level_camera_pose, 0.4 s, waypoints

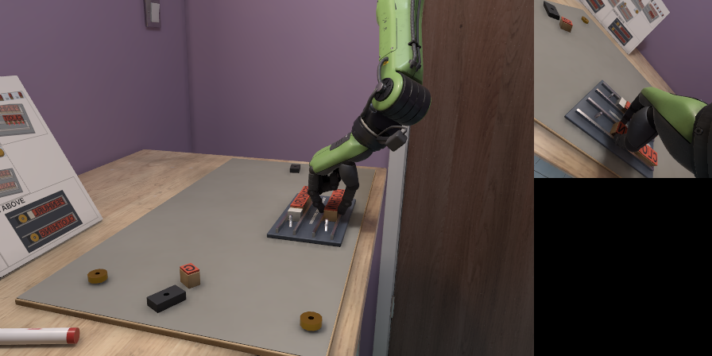R 115 277 739, 6 98 18, -96 1 28, 9, tips 15 30 124, 15 63 125, 6 45 62, -10 43 56. Base. Camera 320, 0 29 96, 100 0 0
R529569435506598518404501528009t500500500i500500500m500500500r500500500 B500500500

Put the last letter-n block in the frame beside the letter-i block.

R529569435506598518404501528012t500497500i500503500m500500501
